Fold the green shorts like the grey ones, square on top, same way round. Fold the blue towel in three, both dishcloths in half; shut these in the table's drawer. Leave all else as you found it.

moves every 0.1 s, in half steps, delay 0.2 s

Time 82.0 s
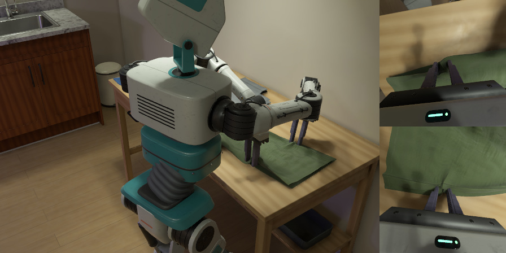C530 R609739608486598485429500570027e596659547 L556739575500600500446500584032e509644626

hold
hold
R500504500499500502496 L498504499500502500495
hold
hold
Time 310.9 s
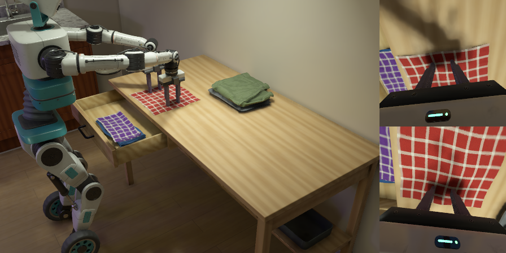C530 R471740704500600500583500556050e437652640 L445740744500600500583500556050e371658748

R500504500498500499493 L500504500500498500493
hold
hold
R500504500500500500504 L500504500500500500504
hold
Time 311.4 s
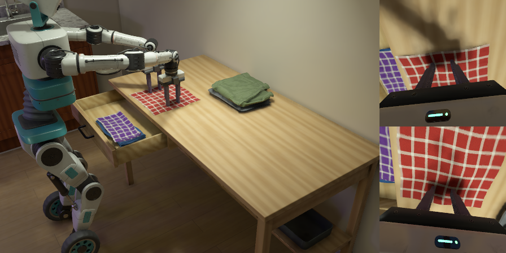C530 R471740704500600500583500556050e437652641 L445740744500600500583500556050e371658748

hold
R500504500500500500494 L500504500500500500494
hold
hold
R500504500500500500504
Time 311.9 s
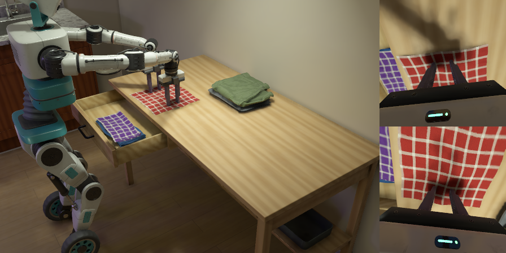C530 R471740704500600500583500556044e437652640 L445740744500600500583500556044e371658748

R500504500500500500507
hold
R500504500500500500494 L500504500500500500494
hold
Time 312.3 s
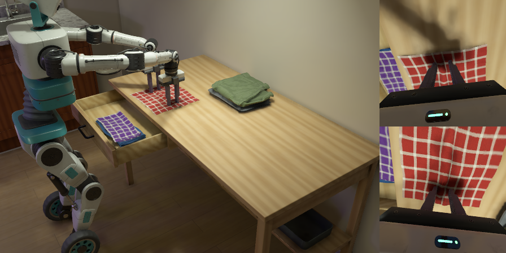C530 R471740704500600500583500556037e437652640 L445740743500600500583500556037e371658748

hold
hold
R498504499500500500493 L500502500500500500493
hold
hold
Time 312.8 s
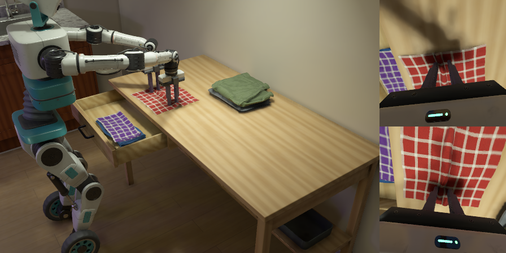C530 R471740704500600500583500556024e437652640 L445740743500600500583500556024e371658748

hold
R500504500499498502494 L502504501500500500494
hold
R500504500500500500500
hold
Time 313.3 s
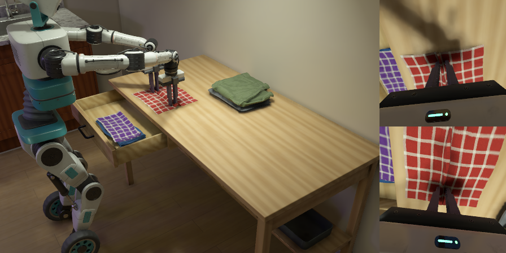C530 R471740704500600500583500556018e437652640 L445740743500600500583500556018e371658748

hold
R500504500500500500494 L500502500500500500494
hold
hold
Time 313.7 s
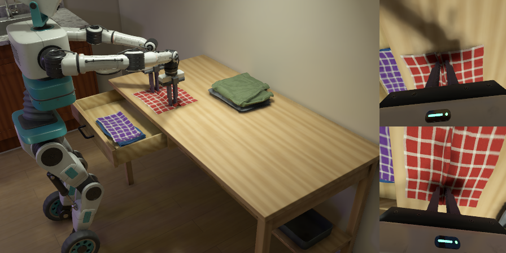C530 R471740704500600500583500556018e437652640 L445740743500600500583500556018e371658748

R500504500500500500495 L500502500500500500496
hold
R501504498 L501504503500500500497
hold
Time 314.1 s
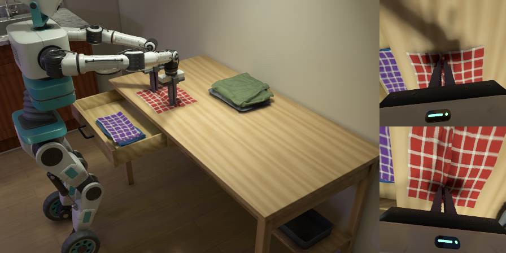C530 R471740704500600500583500556006e437652640 L445740743500600500583500556008e371658749

hold
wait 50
R500492500 L500492500
R500482500 L500480500
R500474500500500500495 L502472501
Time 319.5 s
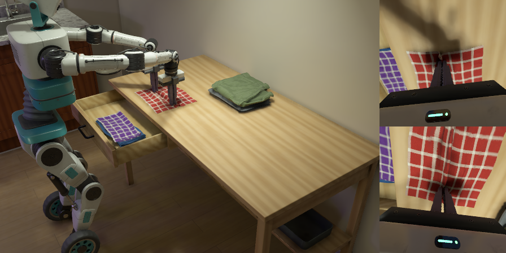C530 R471740704500600500583500556006e437652640 L445740743500600500583500556003e371658748

R498470499 L501470498
R496464499 L499464497498502499500
R494458498 L495458496
R494454498 L495454496498500499500
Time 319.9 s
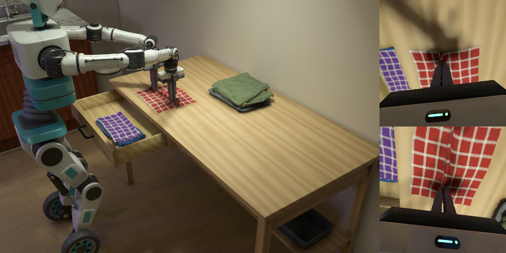C530 R471735704500600500583500556005e438650639 L445735743500600500583500556003e371655750

R493454495499502502500 L493454495
R493454495e500468494 L494454498498500499500
R494454498e499468496 L494454498
R494454498 L494454498496500499500
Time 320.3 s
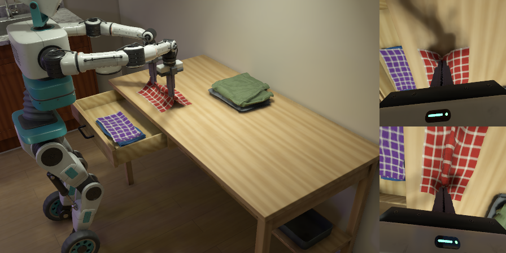C530 R470725704500600500583500556002e438645636 L444725743501600499583500556003e369650755

R491456495 L493456495
R486458491 L488458493498502499500
R481460489500502500500 L481460487
R477462487 L479462488497502501500
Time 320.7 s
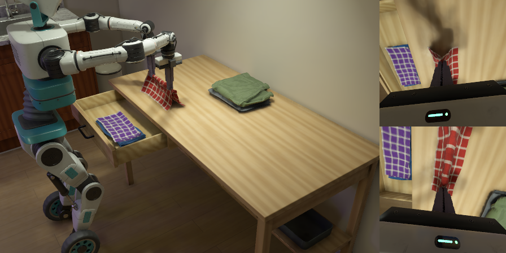C530 R468715703500600500583500556002e438639634 L443715742502600497583500556003e368645759

R477462487 L479462488
R478462485499502502500 L479462488498502499500
R476464485 L478464485
R464474481497500501500 L466474481497500501500
